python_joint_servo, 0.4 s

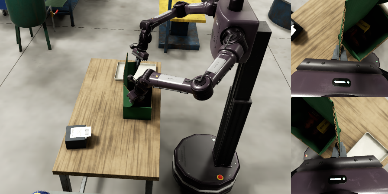R joints 65 38 -78 82 -61 -17 -100, 583 -130 198, 26 24 -94, 69 -72 1, 3. L joints 58 52 -74 86 -50 -9 -112, 584 212 195, 35 -33 -88, -70 -71 -1, 3. Torso joints 903. Base. Camera 485 1518 1332, 1 -76 -65, -100 -4 3
right.servo_j([1.135, 0.659, -1.368, 1.425, -1.068, -0.294, -1.748])
right.gripper.move(0.003)
left.servo_j([1.020, 0.916, -1.299, 1.509, -0.878, -0.163, -1.955])
left.gripper.move(0.003)
torso.move(0.903)
base.move(0.000, 0.000, 0.000)

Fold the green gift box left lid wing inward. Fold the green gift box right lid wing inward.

right.servo_j([1.089, 0.631, -1.338, 1.515, -1.090, -0.479, -1.402])
right.gripper.move(0.000)
left.servo_j([0.954, 0.918, -1.272, 1.654, -0.838, -0.406, -1.638])
left.gripper.move(0.000)
